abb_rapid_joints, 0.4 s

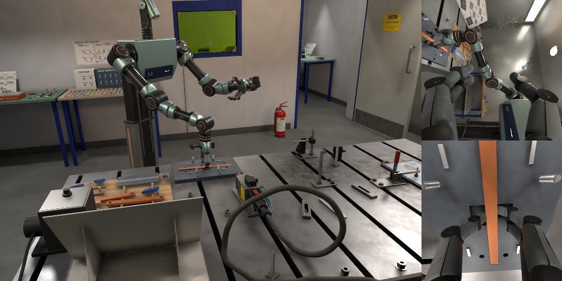R joints 40 -8 39 -6 -80 -133, 593 -156 25, -3 0 -100, -76 65 3, 14, tips 0 -16 145, 12 15 146, -12 15 146. L joints 30 19 74 107 -99 100, 547 144 370, -6 -100 -4, -7 -3 100, 64, tips 0 41 146, 12 -40 147, -12 -40 147. Torso joints 848. Base. Camera 1552 -1293 707, -59 73 -34, 78 62 -4
T_ROB_R: MoveAbsJ [39.7,-7.9,38.7,-5.8,-80.5,-133.1], vmax, fine, tool0;
T_ROB_R: g_MoveTo 13.9;
T_ROB_R: Set_thumb [0.0,-15.8,145.1];
T_ROB_R: Set_index [11.5,15.2,146.3];
T_ROB_R: Set_middle [-11.5,15.1,146.0];
T_ROB_L: MoveAbsJ [29.9,18.7,74.1,106.7,-99.1,100.4], vmax, fine, tool0;
T_ROB_L: g_MoveTo 64.1;
T_ROB_L: Set_thumb [0.0,41.2,145.7];
T_ROB_L: Set_index [11.5,-39.9,146.6];
T_ROB_L: Set_middle [-11.5,-39.9,146.6];
Set_torso [848.1];
Set_base [0.0,0.0,0.0];

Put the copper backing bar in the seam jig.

T_ROB_R: MoveAbsJ [40.2,-8.0,38.0,-5.6,-80.0,-133.0], vmax, fine, tool0;
T_ROB_R: g_MoveTo 0.2;
T_ROB_R: Set_thumb [0.0,7.4,134.0];
T_ROB_R: Set_index [11.5,-3.5,138.3];
T_ROB_R: Set_middle [-11.5,-1.9,139.0];
T_ROB_L: MoveAbsJ [29.9,18.7,73.9,106.7,-99.2,100.3], vmax, fine, tool0;
T_ROB_L: g_MoveTo 63.9;
T_ROB_L: Set_thumb [0.0,40.7,145.3];
T_ROB_L: Set_index [11.5,-39.7,146.8];
T_ROB_L: Set_middle [-11.5,-39.7,146.8];
